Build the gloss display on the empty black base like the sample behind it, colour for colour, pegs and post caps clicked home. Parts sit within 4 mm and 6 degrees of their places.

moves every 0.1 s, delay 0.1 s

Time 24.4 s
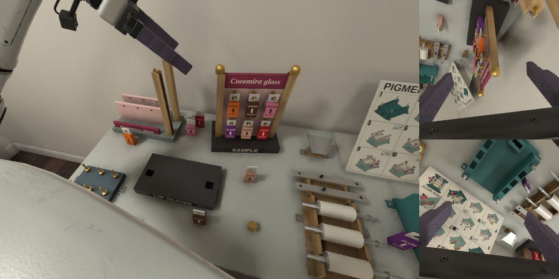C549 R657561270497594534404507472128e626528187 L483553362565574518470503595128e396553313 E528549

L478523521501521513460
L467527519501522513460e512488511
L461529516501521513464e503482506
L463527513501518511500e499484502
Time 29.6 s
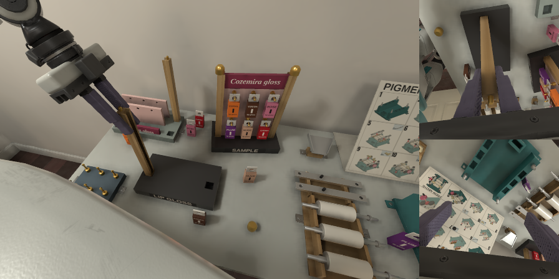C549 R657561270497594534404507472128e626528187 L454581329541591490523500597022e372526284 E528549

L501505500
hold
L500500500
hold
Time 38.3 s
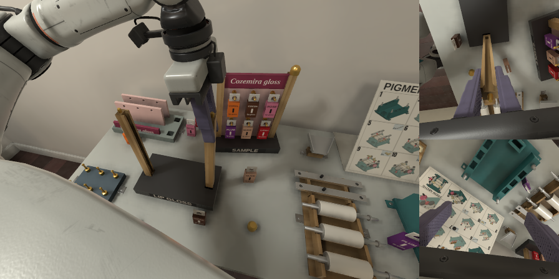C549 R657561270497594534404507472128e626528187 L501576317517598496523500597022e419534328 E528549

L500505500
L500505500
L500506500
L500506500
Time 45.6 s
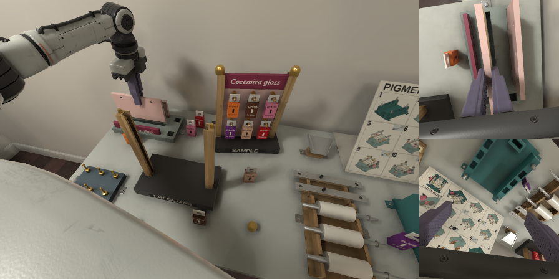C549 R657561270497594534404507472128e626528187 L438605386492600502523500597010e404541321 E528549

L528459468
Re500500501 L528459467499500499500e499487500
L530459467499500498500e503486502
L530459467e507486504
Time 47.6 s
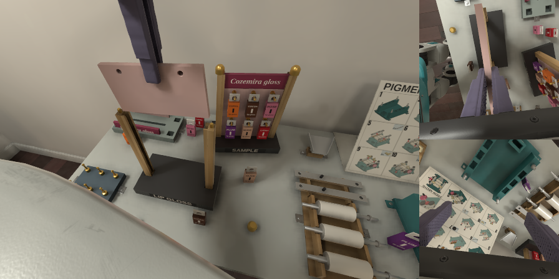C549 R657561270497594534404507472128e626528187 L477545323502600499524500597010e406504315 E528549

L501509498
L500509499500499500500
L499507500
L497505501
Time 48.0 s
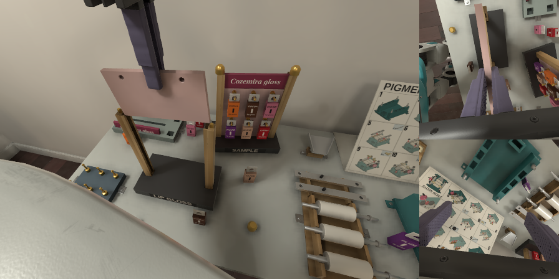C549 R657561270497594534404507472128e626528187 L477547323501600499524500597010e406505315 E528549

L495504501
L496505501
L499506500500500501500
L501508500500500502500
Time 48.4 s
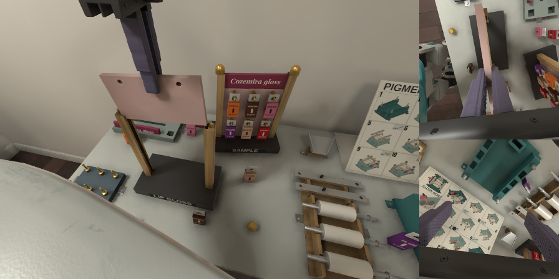C549 R657561270497594534404507472128e626528187 L475550323502600499523500597010e404507315 E528549

L503510500501500503500
L504511499501500504500
L504512498501500504500
L504514499501500504500e509496503
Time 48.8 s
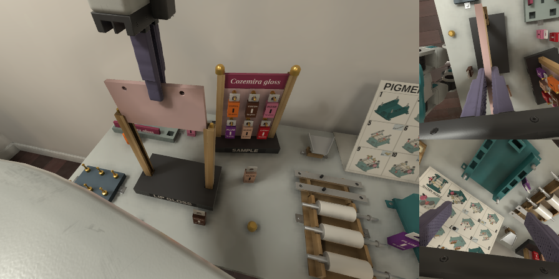C549 R657561270497594534404507472128e626528187 L477555323497600500523500597010e406507316 E528549

L504516499501500504500
L503522499
L501530500
L500538501500500500500
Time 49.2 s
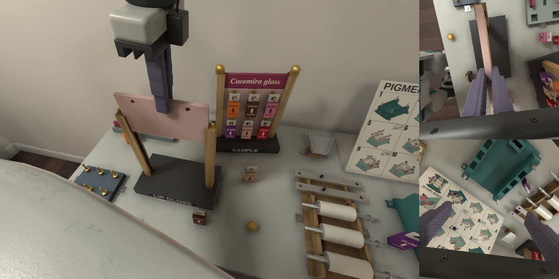C549 R657561270497594534404507472128e626528187 L478562323492600502523500597010e409507318 E528549

L500544500e498514505
L500547500e500515505
L500547500e500516505
L500547500e500516505
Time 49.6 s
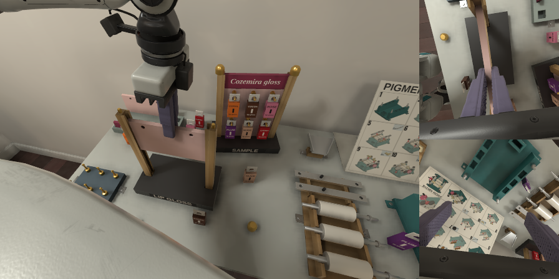C549 R657561270497594534404507472128e626528187 L478581323491600502523500597010e409514320 E528549

L500546500
L500546500
L500544500
L500534500
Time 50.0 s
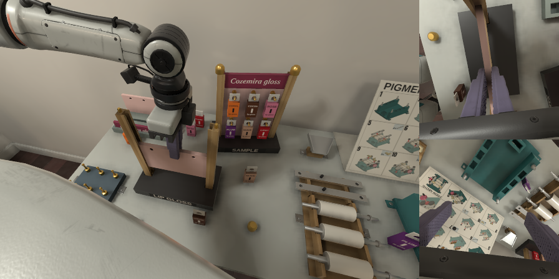C549 R657560270497594534404507472128e626528187 L478602323491600502523500597010e410521323 E528549

L500523500
L500511500
hold
hold
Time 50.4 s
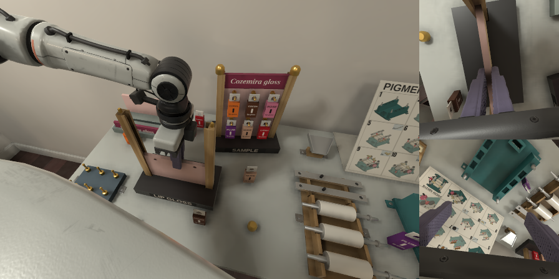C549 R657560271497594534404507472128e626528188 L478612323492600502523500597010e411525325 E528549

hold
L500504500
L500501500
hold
hold
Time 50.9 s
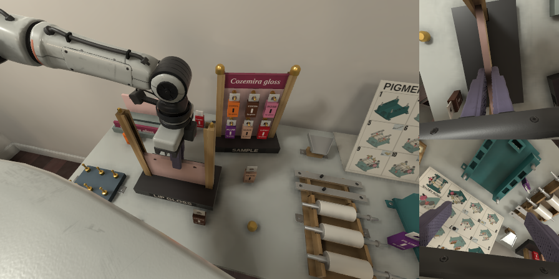C549 R657561270497594534404507472128e626528187 L478612323491600502523500597010e411525324 E528549

hold
L500500500
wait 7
L500500500500500500526
hold
hold
hold
hold
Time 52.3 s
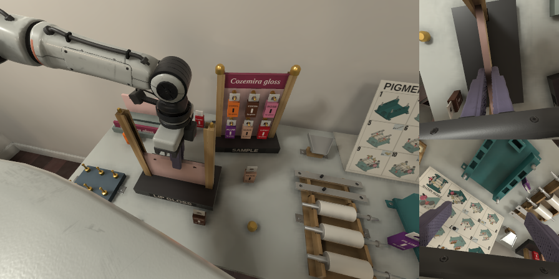C549 R657560270497594534404507472128e626528187 L478612323491600502523500597010e411525324 E528549

hold
hold
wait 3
L500497500
L500488500
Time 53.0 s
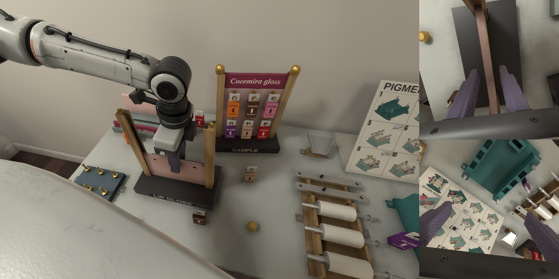C549 R657560270497594534404507472128e626528187 L478612323491600502523500597036e411525324 E528549

L499479501
L498478505
L494484512
L488494526500500501500
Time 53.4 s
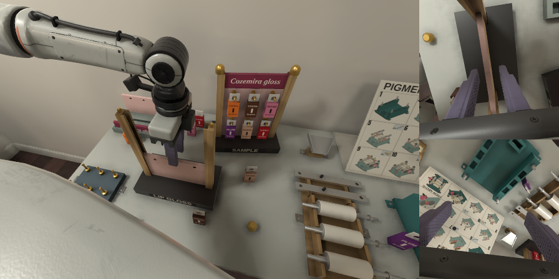C549 R657561270497594534404507472128e626528187 L478604324492600502523500597036e409523323 E528549

L483501538500500502500
L478505547500500503500
L475506553501500502500e494503497
L473506555502500502500e498502499
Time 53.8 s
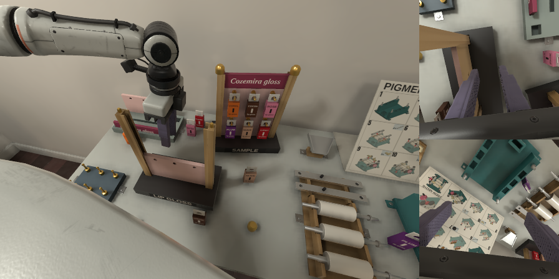C549 R657560270497594534404507472128e626528187 L471604339489599501523501597036e406525321 E528549

L473505556502500502500e503502502
L473505555501500502500e506503504
L471505555501500502500e508503505
L469504554502501502500e510503506
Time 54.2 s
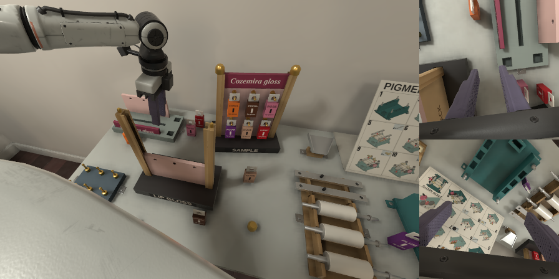C549 R657560270497594534404507472128e626528187 L457606366486599502523501597036e406526322 E528549

L468504553502501502500e513503507
L468503553
L468503551
L471504544502500501500
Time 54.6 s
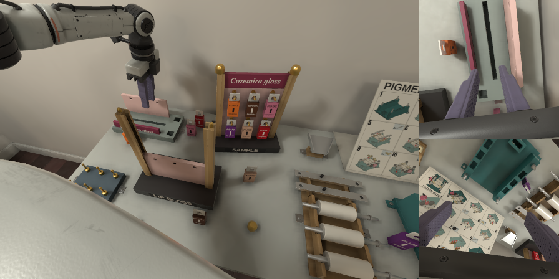C549 R657560270497594534404507472128e626528187 L445607387485599503523501597036e412527325 E528549

L477508536
L486516525
L493523515
L497524507501500501500
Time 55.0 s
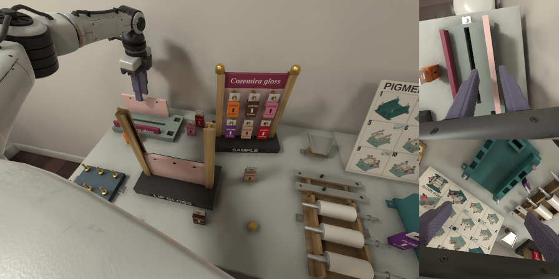C549 R657560270497594534404507472128e626528187 L435611402484599503523501597036e423533329 E528549

L500519503
L501510501
L501503500
hold
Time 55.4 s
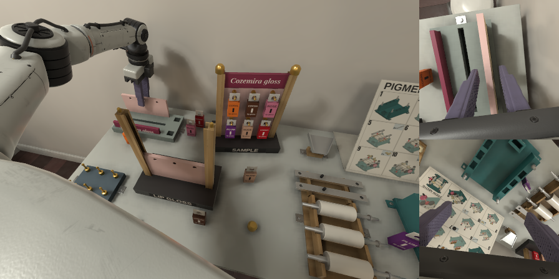C549 R657560270497594534404507472128e626528187 L434619404483598504523500597036e426538330 E528549

hold
L500500501500500500464
hold
hold
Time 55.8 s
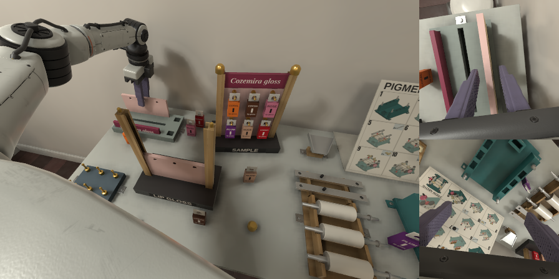C549 R657560270497594534404507472128e626528187 L434619404483598504523500597036e426538330 E528549

hold
hold
hold
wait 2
L500489500
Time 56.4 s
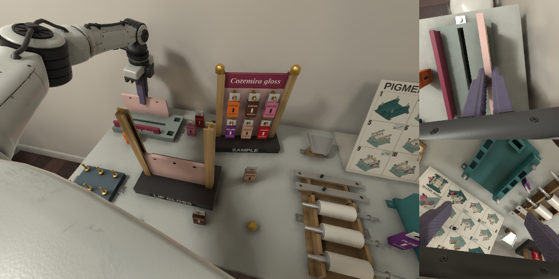C549 R657560270497594534404507472128e626528187 L434619404483598504523500597010e426538330 E528549

L501477498e494485498
L504471493e488481497
L508471486e482480494
L513469476500500499500e474478490
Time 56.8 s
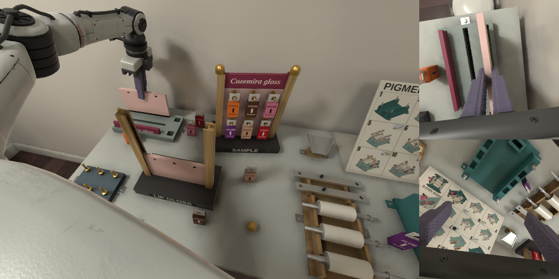C549 R657561270497594534404507472128e626528187 L435610402483598504523500597010e423533330 E528549

L519465466
L523463460499500499500
L525462458498500498500
L524462458
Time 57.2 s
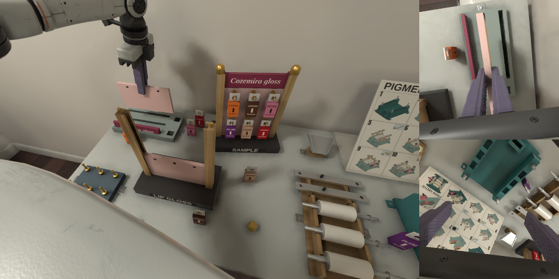C549 R657560270497594534404507472128e626528187 L444595387484599505523499597010e411524324 E528549

L524462458
L524461458499500499500e493484492
L525461458499500498500
L525461457498500498500
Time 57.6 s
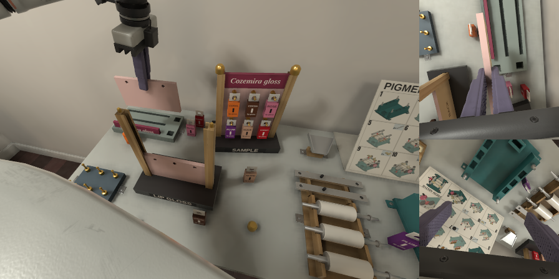C549 R657560270497594534404507472128e626528187 L453580371486599504523499597010e405518319 E528549

L525462458
L525461458499500499500
L525461458499500498500
L525462457e510475495
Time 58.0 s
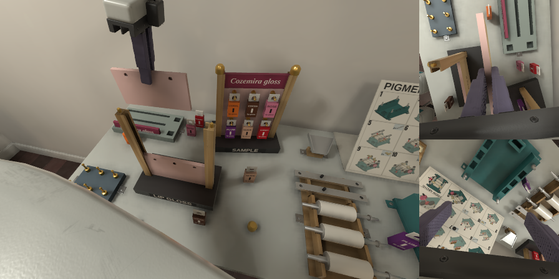C549 R657560270497594534404507472128e626528187 L464561350488599504523499597010e405512317 E528549

L525463457498500498500e511469492
L521467458e509473491
L516475461499500498500
L509487469499500497500
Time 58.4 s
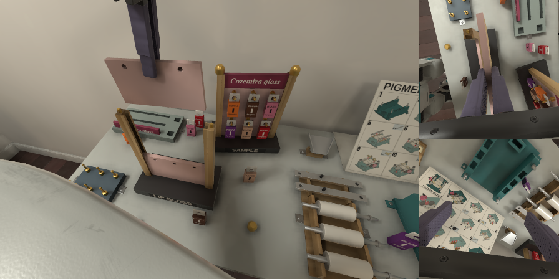C549 R657561270497594534404507472128e626528187 L473547332490599503523499597010e409501314 E528549

L502497478
L500500489
hold
L501500500499500499500
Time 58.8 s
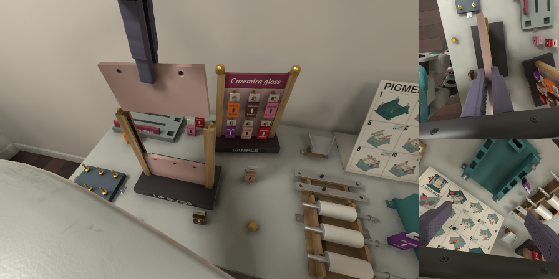C549 R657560270497594534404507472128e626528187 L474545324493600502523499597010e408499313 E528549

hold
hold
L500501499
L500504499
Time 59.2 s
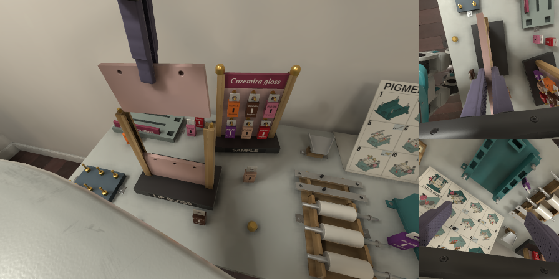C549 R657560270497594534404507472128e626528187 L474545324494600502523500597010e408500313 E528549

L500506499
L499506500
L499506500500501500500
L499505500
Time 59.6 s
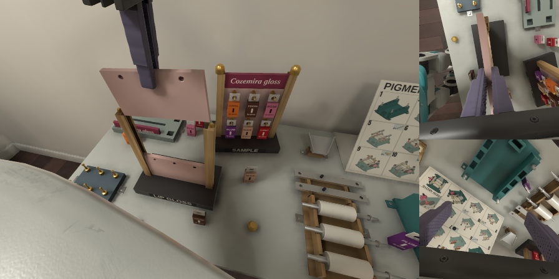C549 R657560270497594534404507472128e626528187 L474548323494600502524500597010e407501313 E528549

L497504501
L495505501
L497506501500500501500
L499506500
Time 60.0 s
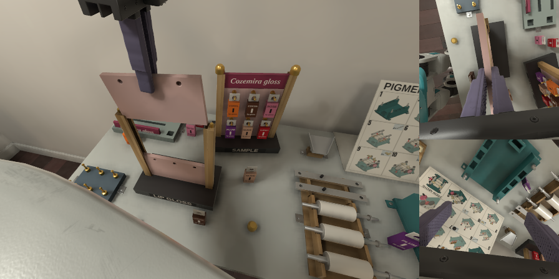C549 R657560270497594534404507472128e626528187 L473550324494600502524500597010e405502313 E528549

L501507499500500502500
L502509499501500503500
L504511500501500504500
L505512499501500504500e510494503
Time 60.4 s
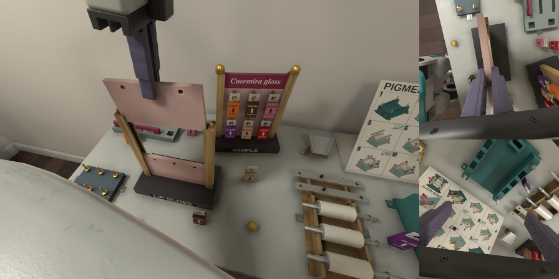C549 R657560270497594534404507472128e626528187 L473554324490599503524500597010e407503314 E528549

L505513499501500504500
L504515499501500504500
L503520499
L501526500
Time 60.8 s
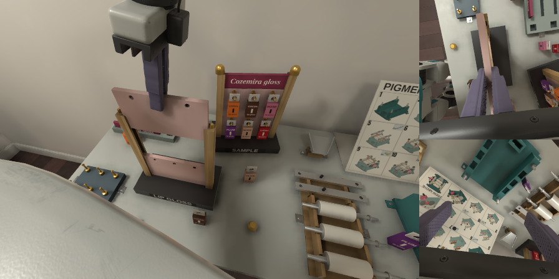C549 R657561270497594534404507472128e626528187 L475560323484599504524500597010e411501316 E528549

L499533500
L499538500500500500500e499512505
L500539500e501511505
L501537500e502511506
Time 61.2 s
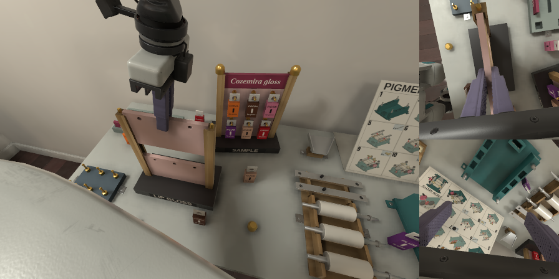C549 R657561270497594534404507472128e626528187 L475574323483599504524500597010e411506318 E528549

L500529500
L500519500
L500509500
hold
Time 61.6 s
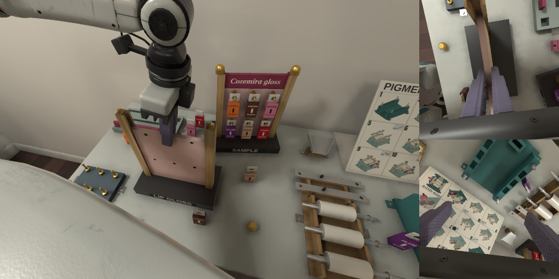C549 R657561270497594534404507472128e626528187 L475587323483599504524500597010e412510321 E528549

hold
L500500500
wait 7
L500500500500500500526
hold
hold
hold
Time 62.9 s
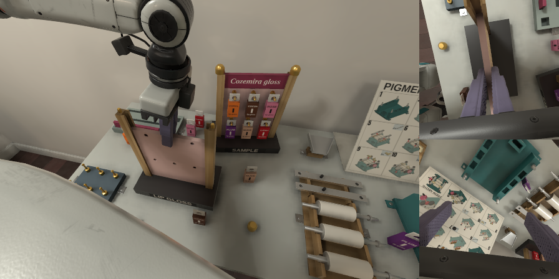C549 R657561270497594534404507472128e626528187 L475587323483599504524500597010e412511321 E528549

hold
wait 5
L500497500
L500487500
L501476502
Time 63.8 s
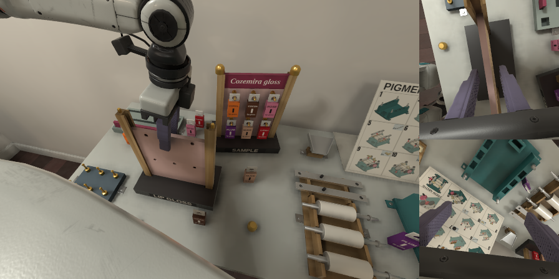C549 R657561270497594534404507472128e626528187 L475587323483599504524500597036e412510321 E528549

L502472508500500499500
L503474516499500498500
L501483523499500498500
L496494527499500498500
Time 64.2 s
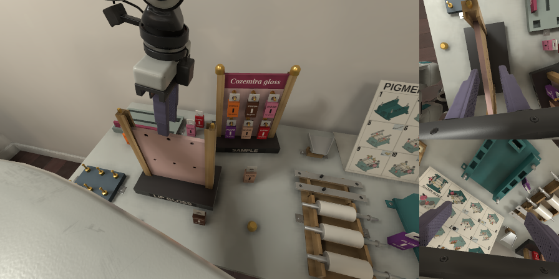C549 R657561270497594534404507472128e626528187 L476576327485599504524500597036e411508319 E528549

L485509532500500497500e485511496
L475523535500500497500e477518494
L468532536500500497500e475523493
L464537534500500497500e475524491
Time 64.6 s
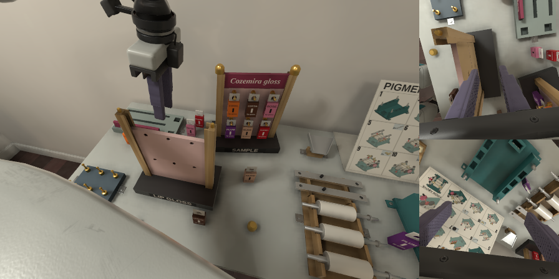C549 R657561270497594534404507472128e626528187 L472577339489599503524500597036e405513318 E528549

L463539533500500497500
L463539533500500498500
L463539533500500498500
L464538533500500497500
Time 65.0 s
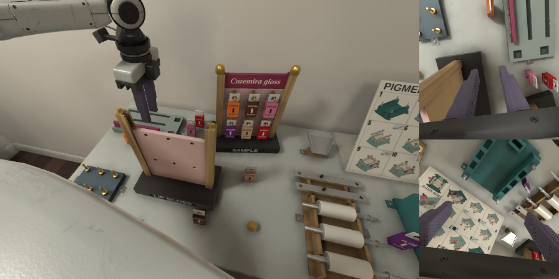C549 R657561270497594534404507472128e626528187 L457593354493600501524501597036e396523314 E528549

L464538534
L464538534500500498500e500509501
L466538532500500497500e504507504
L471537528
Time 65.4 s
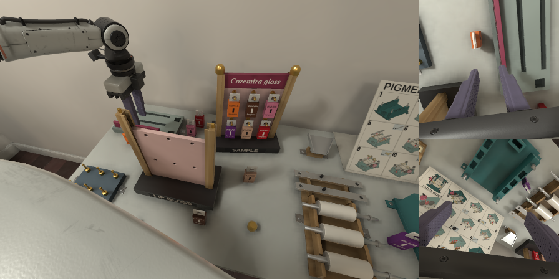C549 R657561270497594534404507472128e626528187 L438612371497600499524501597036e394529314 E528549

L480536520501499499500
L490534512
L497529505501500499500
L500521502
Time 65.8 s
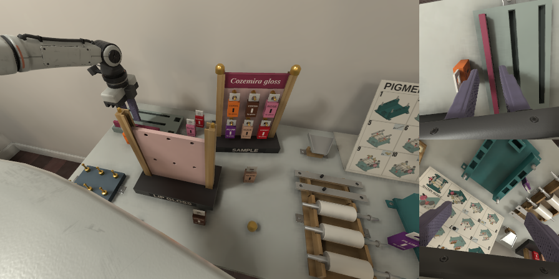C549 R657560270497594534404507472128e626528187 L428628379499600499523501597036e398533317 E528549

L501510501
L501503500
hold
hold
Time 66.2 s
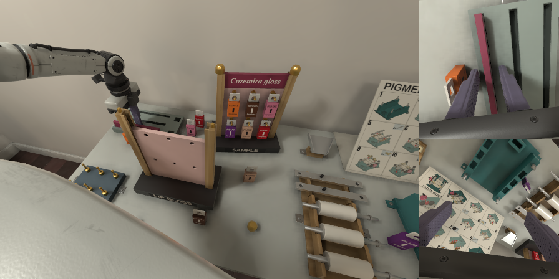C549 R657560270497594534404507472128e626528187 L428634380500600500524500597036e399535318 E528549

L500500500500500500464
hold
hold
hold
hold
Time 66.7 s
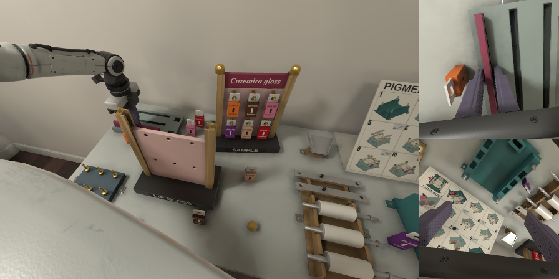C549 R657560270497594534404507472128e626528187 L428634380500600500524500597010e399535318 E528549

hold
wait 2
L500489500
L501478499
L506472496
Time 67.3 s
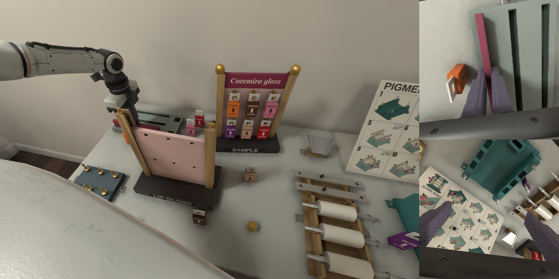C549 R657560270497594534404507472128e626528187 L428631380500600500524500597009e398535318 E528549

L512470492
L521466487
L529463481499500499500
L534461478
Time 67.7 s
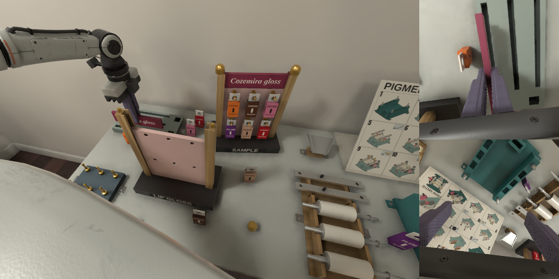C549 R657560270497594534404507472128e626528187 L436617375500600501524499597009e395531315 E528549

L536460477499500499500
L536459477499500499500
L536459477
L537459477499500499500
